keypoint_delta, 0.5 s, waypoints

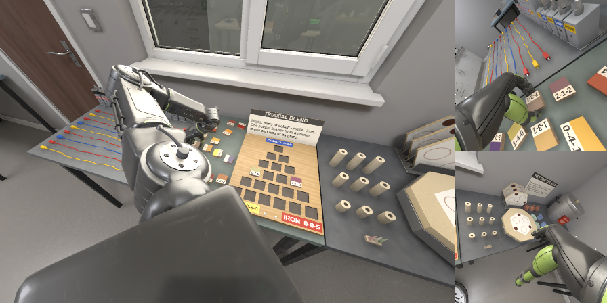R 446 118 -12, 0 100 0, 89 0 46, 96, tips 15 -12 123, 21 106 124, 4 106 125, -13 107 122, -28 104 102. L -163 579 561, -2 100 0, 96 1 -29, 39, tips 15 -19 124, 23 -73 125, 6 -73 125, -10 -40 65, -21 -39 59. Base. Head 63 49. Camera 596, 0 75 66, 100 0 0

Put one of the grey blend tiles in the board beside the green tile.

R501500500499500500499500500t500500500 L513470492484500506516501496t501482496i499510498m500509497r500500494l501499495 B499500500 E499500
